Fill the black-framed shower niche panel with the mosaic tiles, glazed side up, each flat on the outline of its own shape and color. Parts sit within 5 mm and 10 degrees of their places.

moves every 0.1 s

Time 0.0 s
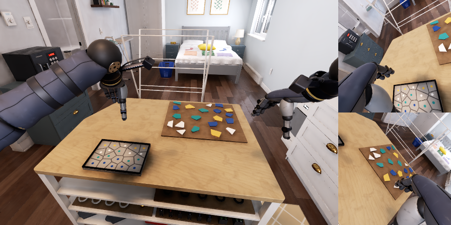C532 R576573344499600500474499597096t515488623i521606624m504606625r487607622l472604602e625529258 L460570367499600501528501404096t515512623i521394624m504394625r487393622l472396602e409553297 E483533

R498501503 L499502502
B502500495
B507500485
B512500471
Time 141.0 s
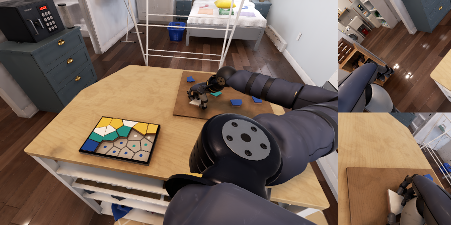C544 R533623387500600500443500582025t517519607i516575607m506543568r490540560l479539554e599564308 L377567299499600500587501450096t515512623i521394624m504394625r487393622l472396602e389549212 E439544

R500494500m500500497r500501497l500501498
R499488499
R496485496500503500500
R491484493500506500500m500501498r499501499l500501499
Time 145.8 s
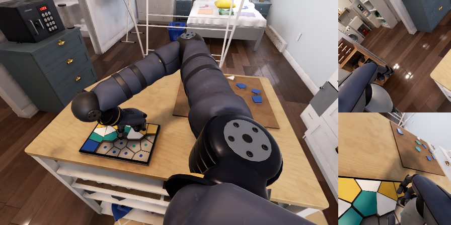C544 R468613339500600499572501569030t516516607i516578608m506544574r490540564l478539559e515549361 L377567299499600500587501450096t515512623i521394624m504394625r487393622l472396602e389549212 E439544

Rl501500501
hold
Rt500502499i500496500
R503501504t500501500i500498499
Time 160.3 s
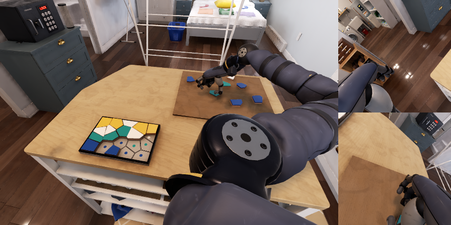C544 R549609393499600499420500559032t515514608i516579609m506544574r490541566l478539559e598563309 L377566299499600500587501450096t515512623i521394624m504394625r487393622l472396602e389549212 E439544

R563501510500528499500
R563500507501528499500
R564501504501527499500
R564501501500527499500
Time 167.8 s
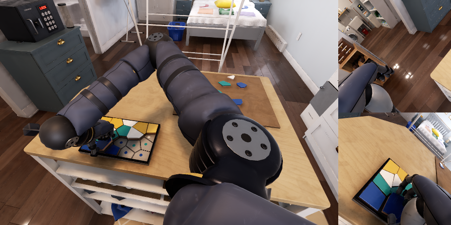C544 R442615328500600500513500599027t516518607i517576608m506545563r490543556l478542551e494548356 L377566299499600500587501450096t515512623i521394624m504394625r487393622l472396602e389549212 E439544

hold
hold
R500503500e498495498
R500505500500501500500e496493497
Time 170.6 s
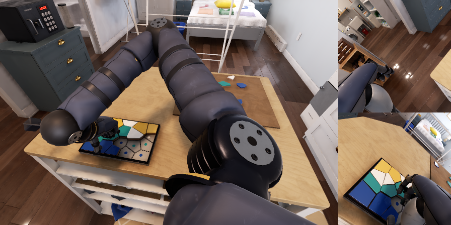C544 R446610327500600500515500599030t516515608i516579608m506543574r490541565l478540559e496540356 L377566299499600500587501450096t515512623i521394624m504394625r487393622l472396602e389549212 E439544

Rr500499501l501499501
hold
hold
R504501504t499498502i499502503
R508501511500499500500
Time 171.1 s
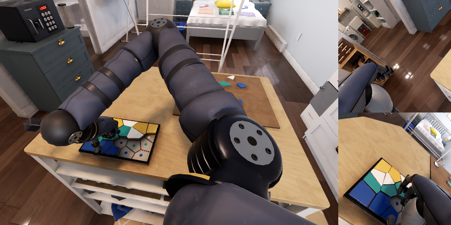C544 R447610327500600500515500599031t515515609i516580609m506543574r490540566l479539560e497540356 L377566299499600500587501450096t515512623i521394624m504394625r487393622l472396602e389549212 E439544

R516500520500498500500
R523500529500497500500t500499500
R531500539500497500500e561504510
R537500546500496500500e577508507
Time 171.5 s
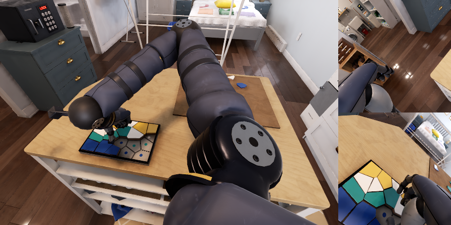C544 R456610339500600500511500599034t515513610i515581611m506543574r490540566l479539560e516541360 L377566299499600500587501450096t515512623i521394624m504394625r487393622l472396602e389549212 E439544

R539500549500495500500
R539501549501495500500
R539501550501496500500
R539501550501496500500
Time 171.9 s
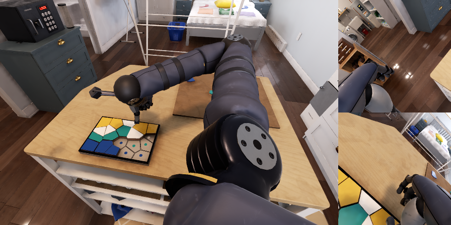C544 R473609360500600499504501600034t515513610i515581611m506543574r490540566l479539560e550552356 L377566299499600500587501450096t515512623i521394624m504394625r487393622l472396602e389549212 E439544

R539501549501495500500
R538500549501495500500
R539500549500495500500e540528471
R539501549500496500500e531525474
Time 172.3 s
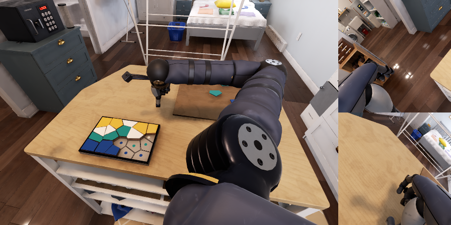C544 R491609382500600499497501600034t515513610i515581611m506543574r490540566l479539560e572564344 L377566299499600500587501450096t515512623i521394624m504394625r487393622l472396602e389549212 E439544

R538501550501496500500e523520478
R538501550501495500500
R538500549501495500500
R539501549501495500500
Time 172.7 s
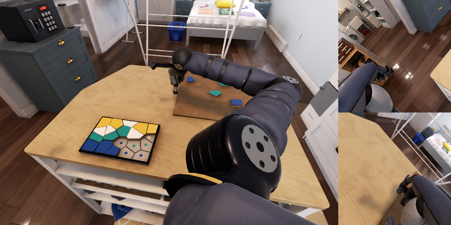C544 R508609403500600499490501599034t515513610i515581611m506543574r490540566l479539560e579570336 L377566299499600500587501450096t515512623i521394624m504394625r487393622l472396602e389549212 E439544

R538500550501495500500e501504498
R538501550500496500500e497501503
R536501548500496500500e494498506
R533502544501496500500
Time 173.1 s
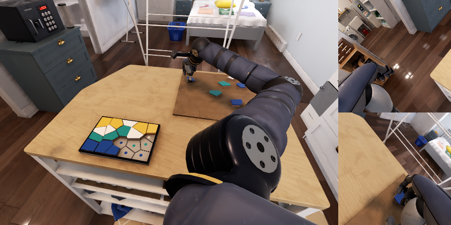C544 R526609424500600499483501599034t515513610i515581611m506543574r490540566l479539560e579571336 L377566299499600500587501450096t515512623i521394624m504394625r487393622l472396602e389549212 E439544

R526502536501496500500
R520503527501497500500
R511503517
R505504509
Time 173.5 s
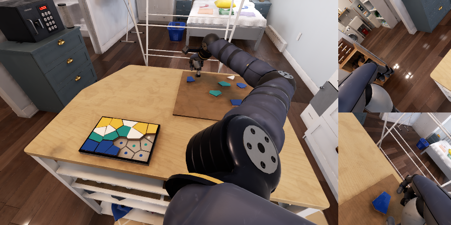C544 R535611436500600499479500598034t515513610i515581611m506543574r490540566l479539560e576568340 L377566299499600500587501450096t515512623i521394624m504394625r487393622l472396602e389549212 E439544

hold
hold
hold
R500501500
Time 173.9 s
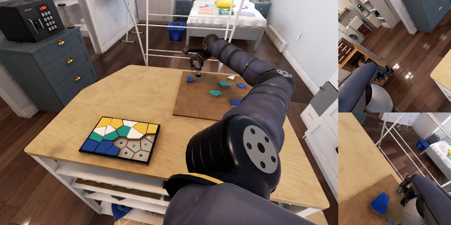C544 R535611436500600500479500598034t515513610i515581611m506543574r490540566l479539560e575568340 L377566299499600500587501450096t515512623i521394624m504394625r487393622l472396602e389549212 E439544

R499502500
R491509501
R484517502500499500500
R487521502
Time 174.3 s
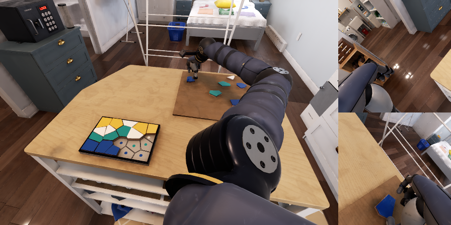C544 R531616437500600500478500598034t515513610i515581611m506543574r490540566l479539560e574567342 L377566299499600500587501450096t515512623i521394624m504394625r487393622l472396602e389549212 E439544

R495520501
R500516500
R501511500e500504499
hold
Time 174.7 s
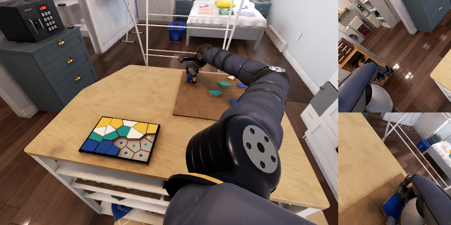C544 R531621437500600500478500598034t515513610i515581611m506543574r490540566l479539560e573566343 L377566299499600500587501450096t515512623i521394624m504394625r487393622l472396602e389549212 E439544

hold
R499501499
Rt501504497i501496497
R500501500t501505497i501495497
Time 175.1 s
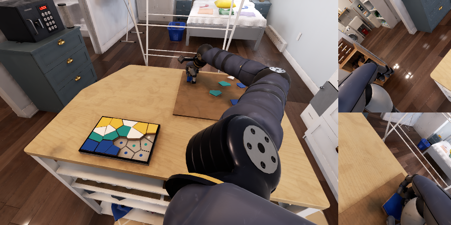C544 R531621437500600500478500598030t516515608i516579609m506543574r490540566l479539560e573567342 L377566299499600500587501450096t515512623i521394624m504394625r487393622l472396602e389549212 E439544

Rt501505497
Rt500501500i499500500
Rt500502501i500497500m500500499r500500499l500500499
Rm500500497r500500497l500500498
Rt500504499i501495498l501500497
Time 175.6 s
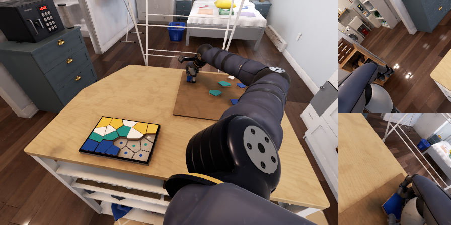C544 R531621437500600500478500598028t516517608i516577609m506544573r490540565l479539559e573567343 L377566299499600500587501450096t515512623i521394624m504394625r487393622l472396602e389549212 E439544

Ri501496498m500500497r500500497
Rt501506498i501495498m500500497r500501498l500501498
Rr500501498
Ri500494499m500500497r500501498l500501498
R500501500t500507498i501493498r500501498l500501498
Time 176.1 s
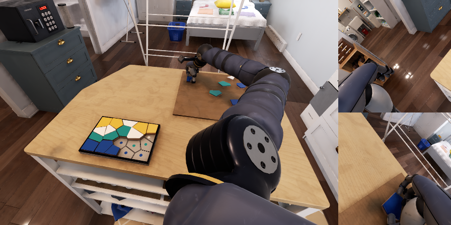C544 R531621437500600500478500598027t517517607i516577608m506544568r490541561l479540555e573567343 L377566299499600500587501450096t515512623i521394624m504394625r487393622l472396602e389549212 E439544

R500495500
R500488500t499508498i501491498m500501498r499501498l500501498
R498485497500497500500
R495486492500492500500t500508498m500500497r500501497l500501498
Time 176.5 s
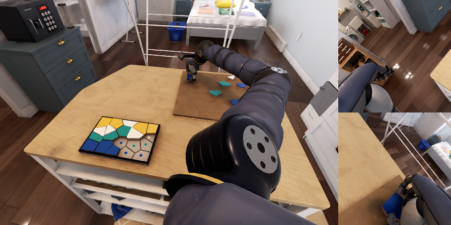C544 R531617437500600500477500597027t516518607i516577608m506544565r490542559l478541553e574567342 L377566299499600500587501450096t515512623i521394624m504394625r487393622l472396602e389549212 E439544

R491489485500485500500
R488492479500477500500
R484495471500469500500e508511491
R481497465500464500500m500501499l500500499e507512491
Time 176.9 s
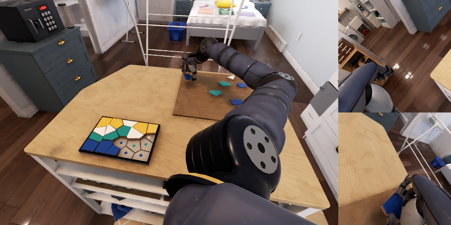C544 R525613428500600500447500585027t516518607i516577608m506544563r490543557l478542552e577570338 L377566299499600500587501450096t515512623i521394624m504394625r487393622l472396602e389549212 E439544

R479499463499462500500e504510493
R478500463499461501500
R478501463499460501500
R479501462499460500500
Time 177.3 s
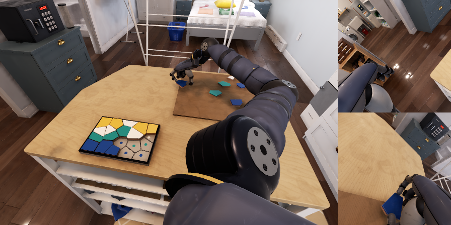C544 R516612412500600500409500542028t516518607i516577608m506545563r490543556l478542551e578573336 L377566299499600500587501450096t515512623i521394624m504394625r487393622l472396602e389549212 E439544

R479501462499460500500
R478501462499461500500e491497509
R478501463499461500500e489496510
R479501463499461501500
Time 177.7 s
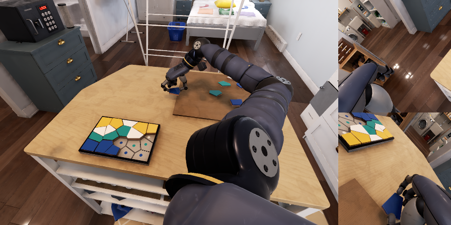C544 R507612396500600501401501485028t516518607i516577608m506545563r490543556l478542551e575572340 L377566299499600500587501450096t515512623i521394624m504394625r487393622l472396602e389549212 E439544

R479501463499461500500
R479501462499461500500
R479500462499461500500
R479501462499461500500
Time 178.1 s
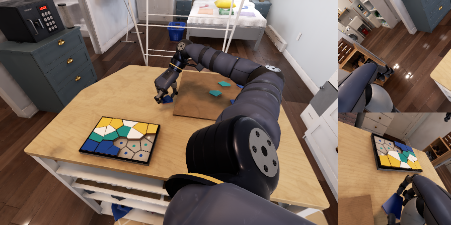C544 R497612380500600501426500433028t516518607i516577608m506545563r490543556l478542551e569566345 L377567299499600500587501450096t515512623i521394624m504394625r487393622l472396602e389549212 E439544

R479501463499461499500
R479501463500461499500
R478501462500461500500
R478501462499461500500e466482515 Le500497501
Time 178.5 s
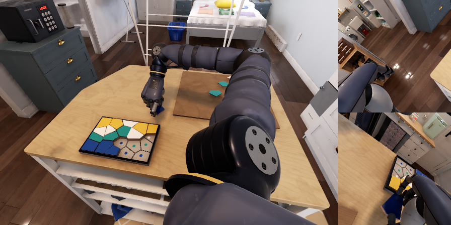C544 R488612364500600501476501403028t516518607i516577608m506545563r490543556l478542551e558556353 L377567299499600500587501450096t515512623i521394624m504394625r487393622l472396602e389549212 E439544

R479501463499461500500
R479502463499461500500
R479500463500462500500
R480501462500462500500
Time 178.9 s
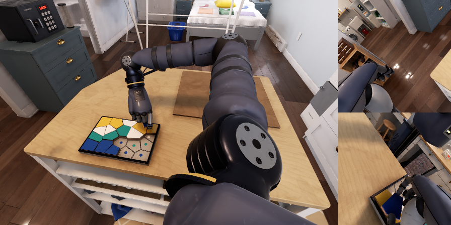C544 R478612348500600501534500406028t516518607i516577608m506545563r490543556l478542551e541549359 L377566299499600500587501450096t515512623i521394624m504394625r487393622l472396602e389548212 E439544

R479501463499462500500
R479501464499462500500
R480501465500463500500e450486499
R482502466500466500500e452488496
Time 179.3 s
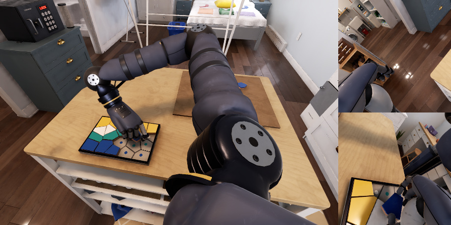C544 R469612333500600500579500439028t516518607i516577608m506545563r490543556l478542551e519544360 L377566299499600500587501450096t515512623i521394624m504394625r487393622l472396602e389548212 E439544

R485503472500472500500e459490494
R489503479499479500500
R493503488499487501500
R497504494500493501500
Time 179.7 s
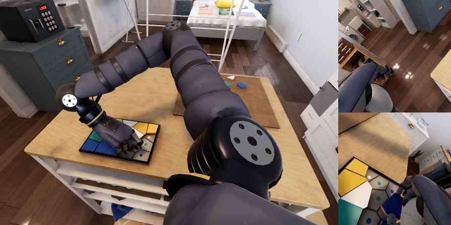C544 R464613324500600500595500469028t516518607i516577608m506545563r490543556l478542551e505542359 L378566299499600500587501450096t515512623i521394624m504394625r487393622l472396602e389549212 E439544

R499506498
R500508500
hold
hold
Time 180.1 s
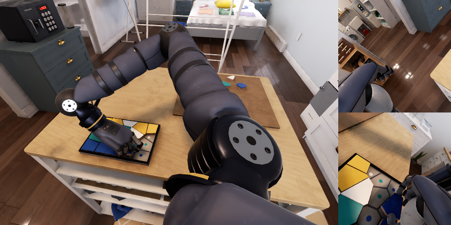C544 R464616323500600500596500471028t516518607i516577608m506545563r490543556l478542551e504543358 L377566299499600500587501450096t515512623i521394624m504394625r487393622l472396602e389549212 E439544

Rt499508497r499501499
hold
R500501499
R499503499500499500500
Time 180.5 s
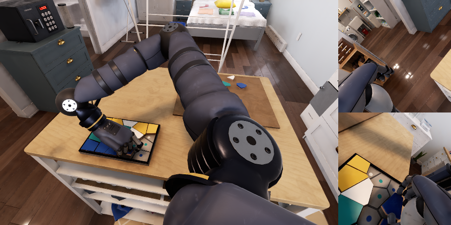C544 R463616323499600500596501471027t516519607i516578609m506545563r490543556l478542551e504543358 L377566299499600500587501450096t515512623i521394624m504394625r487393622l472396602e389549212 E439544

R499504498500498499500
R500505499
R500506499
R499506500
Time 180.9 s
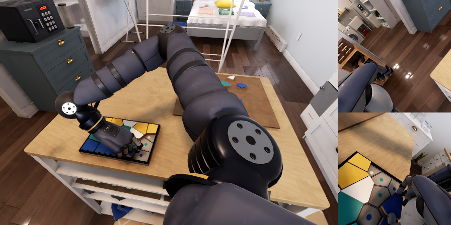C544 R463617323500600500596500472027t516519607i516578609m506545563r490543556l478542551e503544358 L377566299499600500587501450096t515512623i521394624m504394625r487393622l472396602e389549212 E439544

R499505500
R499505499
R499505499t499505499i501492498
Rt500502499i501497499
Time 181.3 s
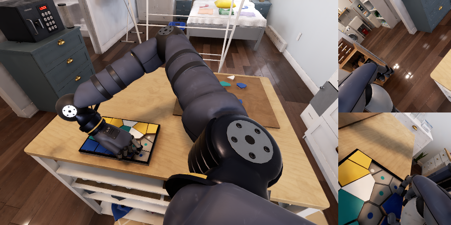C544 R463619322500600500596500472027t516519607i516578609m506545563r490543556l478542551e502545358 L377566299499600500587501450096t515512623i521394624m504394625r487393622l472396602e389549212 E439544

Rt500499500i500501501
Rt500498501i500503504
Ri499503504
Rt499496503i499501500m500499503r500498502l501499502
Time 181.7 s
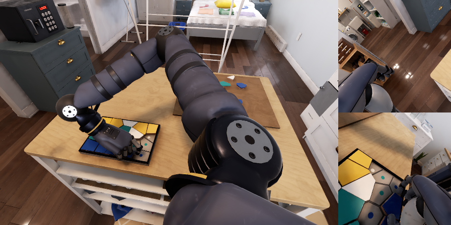C544 R463619322500600500596500472031t516517608i516580612m506545563r490543556l478542551e501545358 L377566299499600500587501450096t515512623i521394624m504394625r487393622l472396602e389549212 E439544

Rm500499506r500499504l500499503
Rm500500506r500499503l500499503
R499501500t500497502m500500505
R499496500t500496501r500500502l501500502
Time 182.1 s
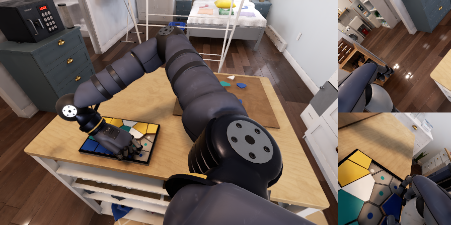C544 R463619323500600500596500472031t515515609i515580610m506544569r490542559l478541554e501545358 L377566299499600500587501450096t515512623i521394624m504394625r487393622l472396602e389549212 E439544

R499489499r500500502
R496481493t500499500m500500501e498486497
R492477488m500500502r500500502l500500502e493484495
R494485490m500500503e494488496
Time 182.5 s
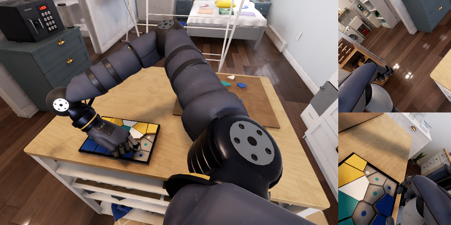C544 R461611320500600500596500472034t515512610i515580610m506544571r490542561l478541556e500540357 L377566299499600500587501450096t515512623i521394624m504394625r487393622l472396602e389548212 E439544

Rt500501499r500500502e499495499
R500501500r500500502l500500502
Rm500500501
hold
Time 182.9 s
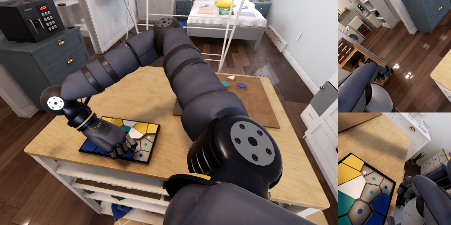C544 R460610319500600500596500472033t515513609i515580610m506544574r490542564l478540558e500540357 L377566299499600500587501450096t515512623i521394624m504394625r487393622l472396602e389548212 E439544

Rr500499501l501499501
hold
R499502500r500499501
Rr500499501
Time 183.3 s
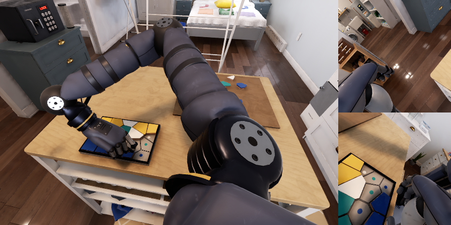C544 R460610319500600500596500472033t515513609i515580610m506544574r490541565l479540559e500540357 L377566299499600500587501450096t515512623i521394624m504394625r487393622l472396602e389549212 E439544

hold
hold
R504501504500502500500t500501499i500499498
R510501509500506500500
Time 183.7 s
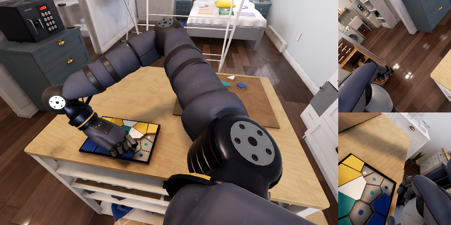C544 R461610320500600500595500470032t515514609i515579609m506544574r490540566l479540559e501540357 L377566299499600500587501450096t515512623i521394624m504394625r487393622l472396602e389549212 E439544

R518500517500511501500
R525500524500517501500
R533500532500523500500e559507508
R540500538500526499500e568511504
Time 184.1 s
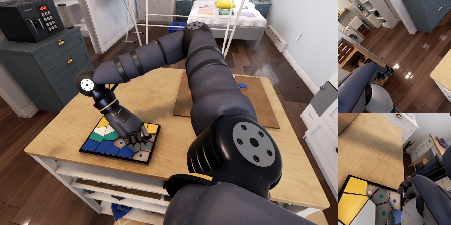C544 R473610332500600500583500445031t515514608i516579609m506544574r490540566l479540559e519543360 L377566299499600500587501450096t515512623i521394624m504394625r487393622l472396602e389549212 E439544

R543501540500528500500e572516498
R543501540500528500500e567520492
R542501540500528499500e561521487
R542500541501528499500
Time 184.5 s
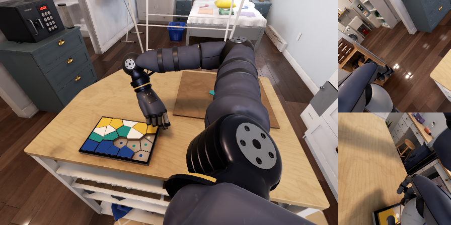C544 R492610349500600499553500415031t515514608i516579609m506544574r490540566l479540559e548551357 L377567299499600500587501450096t515512623i521394624m504394625r487393622l472396602e389549212 E439544

R542500541501528499500
R542500541501528499500
R542501540500528500500
R542501541500529500500
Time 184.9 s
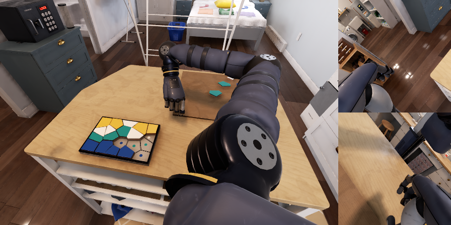C544 R511610366499600499513499401031t515514608i516579609m506544574r490540566l479540559e566560348 L377567299499600500587501450096t515512623i521394624m504394625r487393622l472396602e389549212 E439544

R542501541501529499500
R541500541501528499500
R541500542501528499500e509497494
R541500542501528499500e504494498
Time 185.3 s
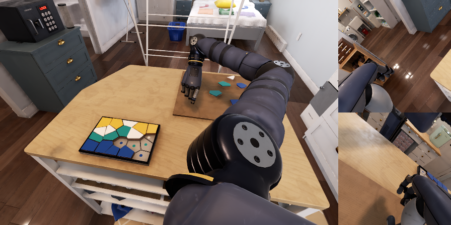C544 R530609383499600499470499405031t515514608i516579609m506544574r490540566l479540559e573562343 L377566299499600500587501450096t515512623i521394624m504394625r487393622l472396602e389549212 E439544

R541500542501528499500
R541500542501528499500
R539502540501527499500
R536503538501525499500
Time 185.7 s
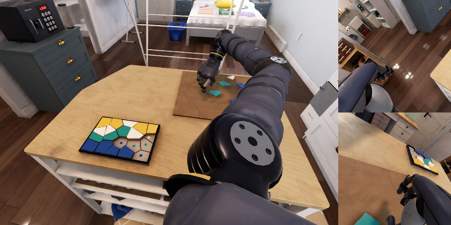C544 R548610400499600499434499425031t515514608i516579609m506544574r490540566l479540559e571560344 L377566299499600500587501450096t515512623i521394624m504394625r487393622l472396602e389549212 E439544

R529503532501520499500
R520503524501515499500
R511504515501509499500
R505504509501504499500
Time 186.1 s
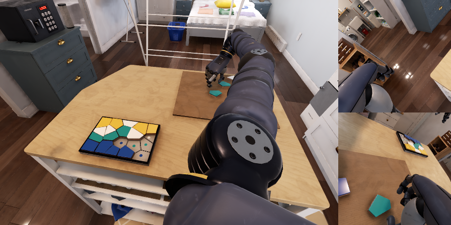C544 R557611408500600499420499439031t515514608i516579609m506544574r490540566l479540559e562558351 L377567299499600500587501450096t515512623i521394624m504394625r487393622l472396602e389549212 E439544

R502503505
R500502503501500500500
hold
hold
hold
